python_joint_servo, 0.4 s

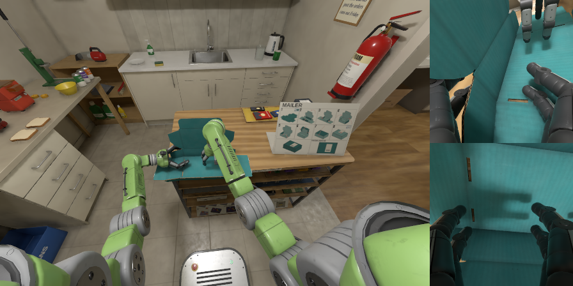R joints -19 1 64 46 43 -129 -30, 558 -47 912, 15 0 -99, -7 100 -1, 91, tips 18 -57 151, 18 50 152, -18 53 152, -18 -53 151. L joints 18 13 28 46 108 -108 9, 608 114 903, 30 -91 -28, -91 -18 -38, 67, tips 18 42 147, 18 -41 147, -18 -41 147, -18 40 146. Torso joints 705. Base. Head -6 48. Camera 104 -8 1550, 67 -7 -74, -10 -99 0
right.servo_j([-0.328, 0.016, 1.115, 0.804, 0.757, -2.249, -0.519])
right.gripper.move(0.091)
right.move_thumb(0.018, -0.057, 0.151)
right.move_index(0.018, 0.050, 0.152)
right.move_middle(-0.018, 0.053, 0.152)
right.move_ring(-0.018, -0.053, 0.151)
left.servo_j([0.309, 0.227, 0.486, 0.808, 1.888, -1.881, 0.155])
left.gripper.move(0.067)
left.move_thumb(0.018, 0.042, 0.147)
left.move_index(0.018, -0.041, 0.147)
left.move_middle(-0.018, -0.041, 0.147)
left.move_ring(-0.018, 0.040, 0.146)
torso.move(0.705)
base.move(0.000, 0.000, 0.000)
head.move(-0.100, 0.841)

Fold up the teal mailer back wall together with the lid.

right.servo_j([-0.225, -0.086, 1.220, 0.894, 0.842, -2.377, -0.746])
right.gripper.move(0.115)
right.move_thumb(0.018, -0.068, 0.147)
right.move_index(0.018, 0.069, 0.147)
right.move_middle(-0.018, 0.069, 0.147)
right.move_ring(-0.018, -0.068, 0.146)
left.servo_j([0.307, 0.239, 0.448, 0.794, 1.873, -1.849, 0.066])
left.gripper.move(0.064)
left.move_thumb(0.019, 0.042, 0.147)
left.move_index(0.018, -0.038, 0.146)
left.move_ring(-0.018, 0.044, 0.147)
torso.move(0.703)
head.move(-0.102, 0.841)
